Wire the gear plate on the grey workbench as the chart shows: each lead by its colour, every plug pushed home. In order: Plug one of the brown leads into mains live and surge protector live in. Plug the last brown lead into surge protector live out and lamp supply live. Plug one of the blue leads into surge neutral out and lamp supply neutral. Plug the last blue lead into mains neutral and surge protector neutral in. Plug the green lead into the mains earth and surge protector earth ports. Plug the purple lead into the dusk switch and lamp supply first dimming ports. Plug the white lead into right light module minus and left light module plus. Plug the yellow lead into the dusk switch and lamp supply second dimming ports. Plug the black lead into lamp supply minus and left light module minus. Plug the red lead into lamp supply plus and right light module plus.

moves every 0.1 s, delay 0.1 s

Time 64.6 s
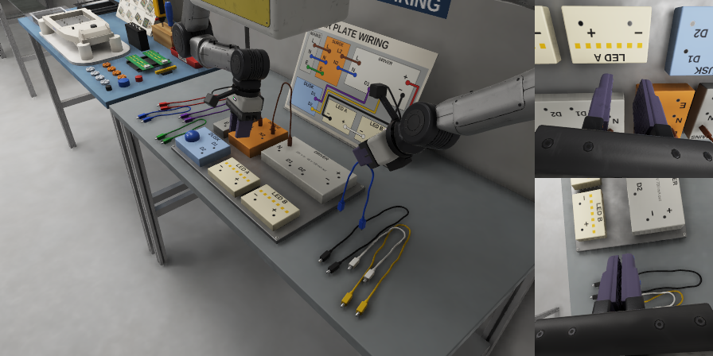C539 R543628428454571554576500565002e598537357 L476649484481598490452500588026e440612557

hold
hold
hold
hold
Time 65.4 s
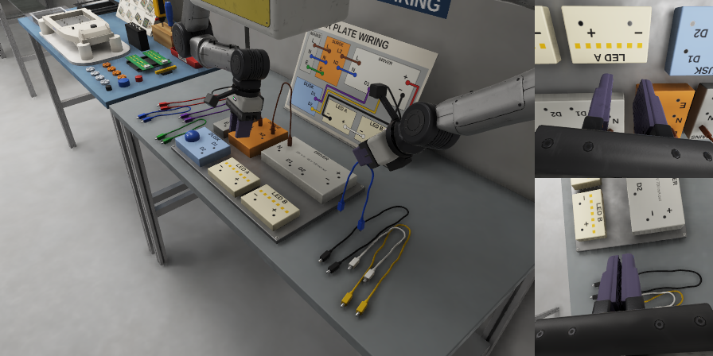C539 R543628428454571554576500565002e598537357 L476649484481598490452500588026e440612556

B500472500
B500460500
B500450500
B500443500
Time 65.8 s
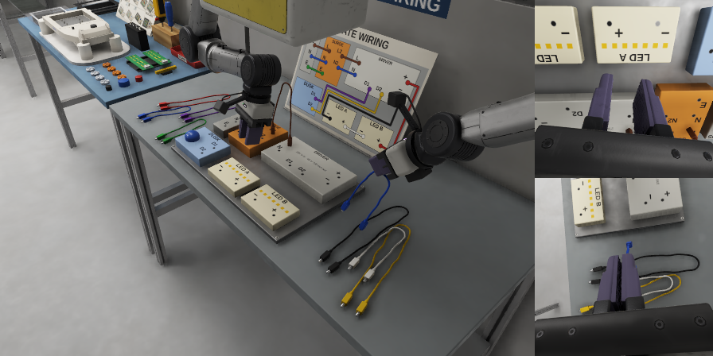C539 R551628417454571554576500565002e605537348 L485649473481598490452500588026e447612548

B500440500
B500440500
B500444500
B501451499
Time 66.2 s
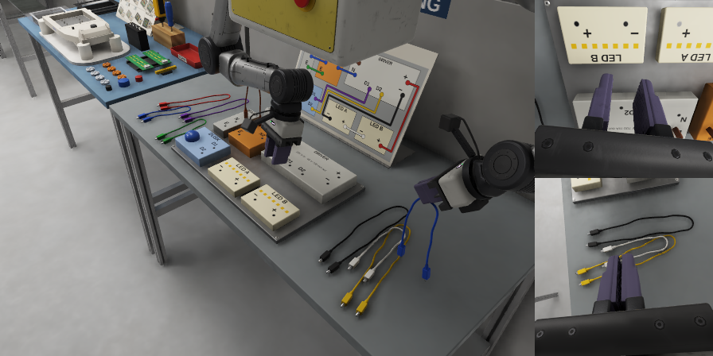C539 R568628396454571554576500565002e621537328 L502649452481598490452500588026e463612528

B501461499
B500473500
B499487500
hold
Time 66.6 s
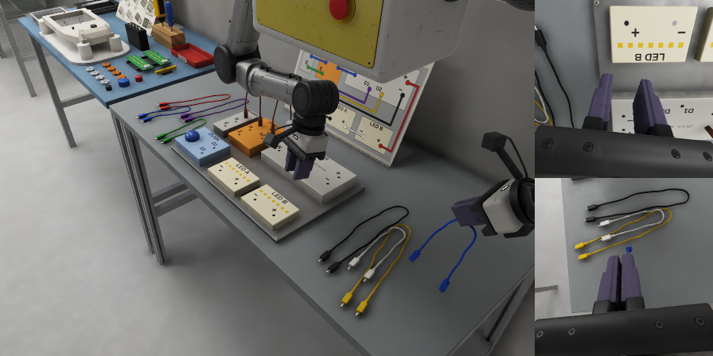C539 R578628384454571554576500565002e633537314 L512649440481598490452500588026e475612514

hold
hold
hold
hold
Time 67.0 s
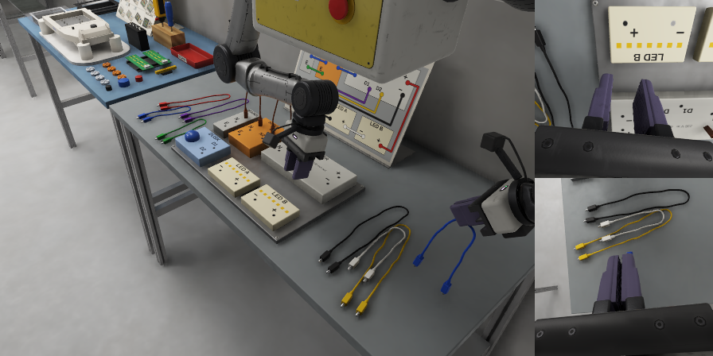C539 R578628385454571554576500565002e633537314 L511649441481598490452500588026e475612513

hold
hold
hold
hold
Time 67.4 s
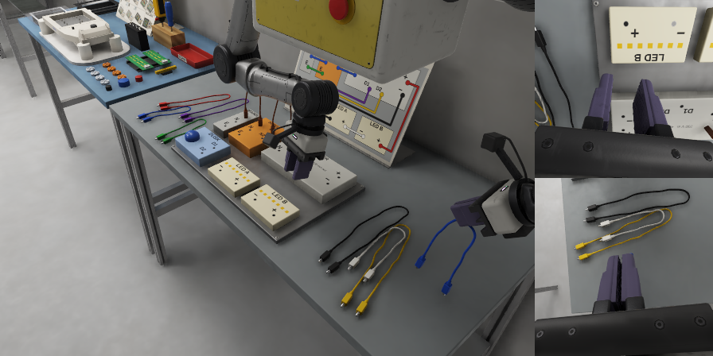C539 R578628384454571554576500565002e633537313 L511649441481598490452500588026e475612513

R503503503
R507507506
R512512509
R516515512
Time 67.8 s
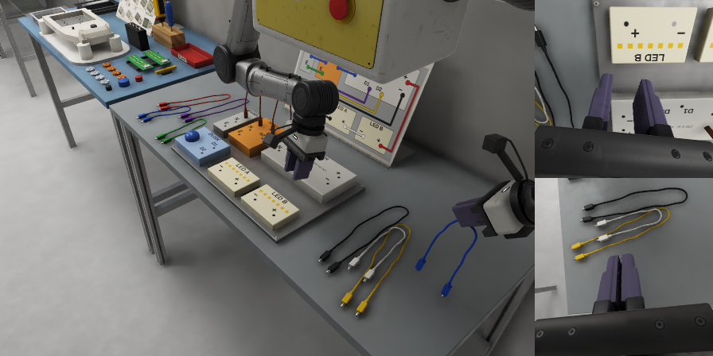C539 R580630386454571554576500565002e633539313 L511649441481598490452500588026e475612513

R520519516500499500500
R523524518
R526527520
R527530521
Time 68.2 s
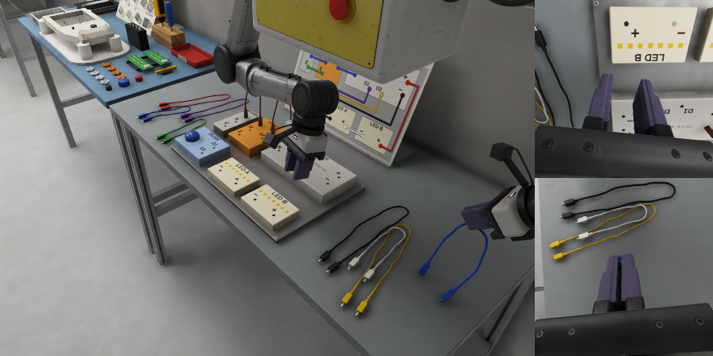C539 R589640393453571553575500566002e632548314 L511649441481598490452500588026e475612513

R527532522
R527533522
R527535520
R526536519
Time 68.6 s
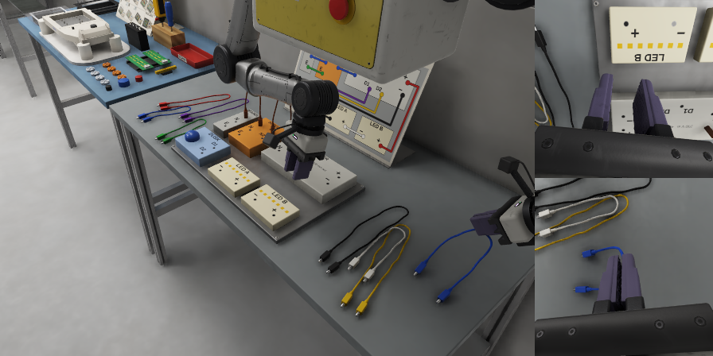C539 R601654403453571553575500566002e630563319 L511649441481598490452500588026e475612513

R524535519
R522534518500500499500
R520531515
R517527513
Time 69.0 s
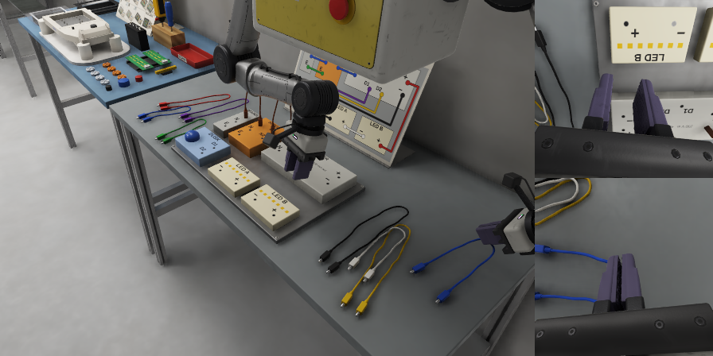C539 R611670412453570553575500566002e628579327 L511649441481598490452500588026e475612513

R512520509
R508513506500500500517
R504507503
hold
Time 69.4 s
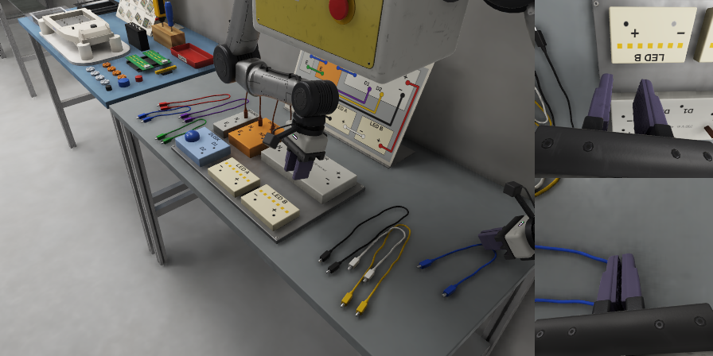C539 R616678415453570553575500566003e626587334 L511649441481598490452500588026e475612513

hold
R500500499500500500509
R500496499
R500489500
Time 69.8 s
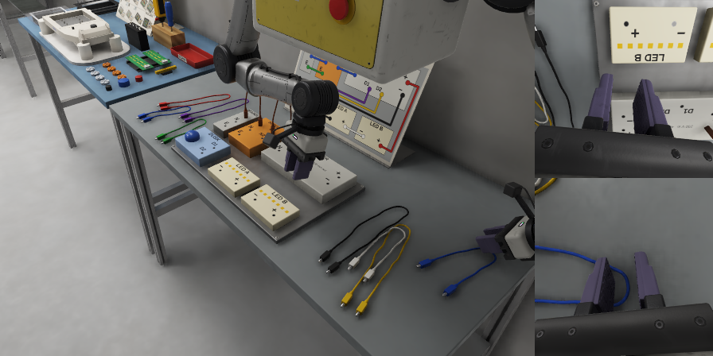C539 R616678415453570553575500566026e626588334 L511649441481598490452500588026e475612513

R498480498499497499500
R494472495498493498500
R488471491497487496500
R481475487496480495500
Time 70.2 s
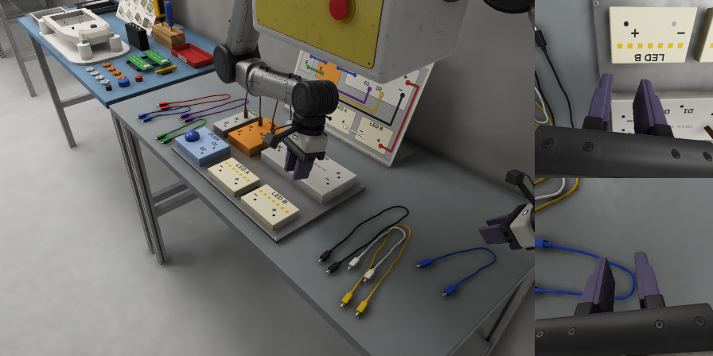C539 R614668414451573548570500571025e629581331 L511649441481598490452500588026e475612513

R476478485495476494500
R474480484495475493500
R474481483496474493500
R473482482497474493500
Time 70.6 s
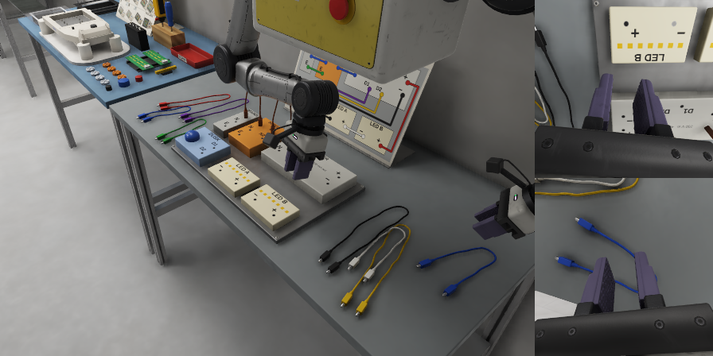C539 R604658407446581524540500592025e634574329 L511649441481598490452500588026e475612513

R473483483498474492500
R471484484498474491500
R469488486499474492500
R466493489500474492500
